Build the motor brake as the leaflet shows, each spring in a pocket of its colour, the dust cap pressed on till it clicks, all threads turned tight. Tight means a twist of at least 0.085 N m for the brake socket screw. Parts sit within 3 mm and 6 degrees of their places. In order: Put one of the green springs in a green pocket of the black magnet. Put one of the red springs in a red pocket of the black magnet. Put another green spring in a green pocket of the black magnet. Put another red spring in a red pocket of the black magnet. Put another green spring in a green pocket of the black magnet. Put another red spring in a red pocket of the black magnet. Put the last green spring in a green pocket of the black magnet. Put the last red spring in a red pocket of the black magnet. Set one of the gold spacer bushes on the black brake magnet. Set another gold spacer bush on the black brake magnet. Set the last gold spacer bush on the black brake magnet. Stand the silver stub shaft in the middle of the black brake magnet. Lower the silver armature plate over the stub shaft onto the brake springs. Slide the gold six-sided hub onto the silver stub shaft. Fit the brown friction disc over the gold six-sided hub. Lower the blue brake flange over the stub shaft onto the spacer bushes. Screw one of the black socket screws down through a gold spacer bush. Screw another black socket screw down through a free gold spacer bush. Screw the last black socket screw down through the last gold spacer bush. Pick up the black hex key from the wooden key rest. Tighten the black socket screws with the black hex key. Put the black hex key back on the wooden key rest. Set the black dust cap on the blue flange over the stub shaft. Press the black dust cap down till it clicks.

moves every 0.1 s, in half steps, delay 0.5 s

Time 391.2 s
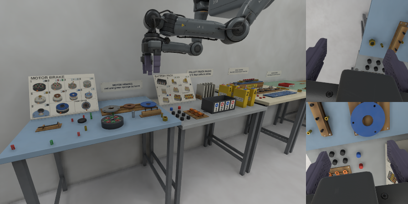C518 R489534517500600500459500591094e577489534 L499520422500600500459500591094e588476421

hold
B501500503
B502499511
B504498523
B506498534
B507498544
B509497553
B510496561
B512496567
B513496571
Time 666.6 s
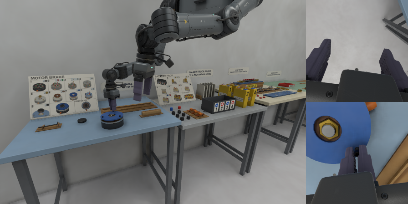C518 R437584459501600500417500556009e504506514 L490541384488599505532499595082e569471406

hold
hold
hold
hold
R502500500500546502504
R502500500500594502500
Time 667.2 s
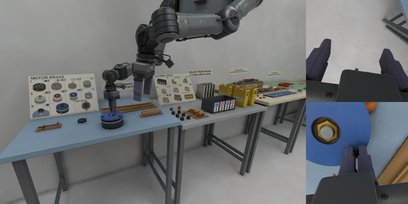C518 R436585459501600500417500556009e504506514 L490541384488599505532499595082e569471406

R502500498498608500500
R502500500498608500500
R502500500500610500500
R500500500500610498500
R500500500498610498500
R500500500498610500500
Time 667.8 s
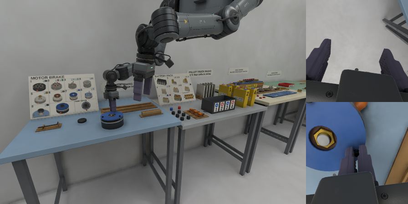C518 R436585459499600500450500587009e507506511 L490541384488599505532499595082e569471406

R500500500500610500500
R500500500500610500500
R500500500500610500500
R500500500498608500500
R500500500498608500500
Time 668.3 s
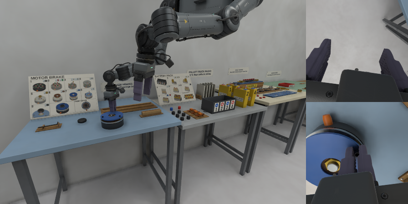C518 R437585459500600500550500587009e508503501 L490541384488599505532499595082e569471406

R500500500500610500500
R500500500500610500500
R500500500500608500500e496478469
R500500500500608500500
R500500500500608500500
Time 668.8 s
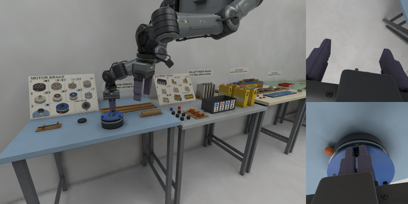C518 R436585459500600499600500500009e507497488 L490541384488599505532499595082e569471406

R500500500500608500500
R500500500498608500500
R500500500498608500500
R500500500500600500510
R500500500500562500508
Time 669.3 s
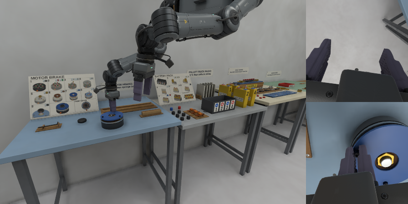C518 R437585459500600500549500413009e505490478 L490541384488599505532499595082e569471406

hold
R500500500500502500500
hold
hold
R500498500500492500500e501506506
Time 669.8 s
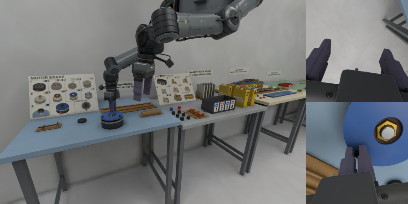C518 R437585459499600500456499410009e503484472 L490541384488599505532499595082e569471406

R500498500500452500500e506516515
R500500502500410500500
R500502500500394500500
R500500498500390500500
R502500500500390500500
